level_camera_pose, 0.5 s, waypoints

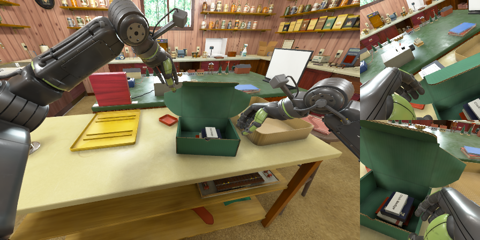R 223 271 384, -48 88 3, 7 0 100, 30, tips 15 24 124, 21 70 125, 4 69 125, -12 70 121, -27 72 109. L -21 137 458, 33 94 11, -5 14 -99, 38, tips 15 -20 125, 21 -73 125, 4 -73 126, -12 -74 121, -27 -76 110. Base. Head 10 32. Camera 415, 0 52 85, 100 0 0
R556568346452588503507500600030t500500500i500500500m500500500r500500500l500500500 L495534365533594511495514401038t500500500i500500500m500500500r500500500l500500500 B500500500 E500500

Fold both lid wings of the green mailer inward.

R577551362438577512517499598030m500501500l500501500 L482543384562578509509504400030t500496500i500504500m500504500r500504500l500504500
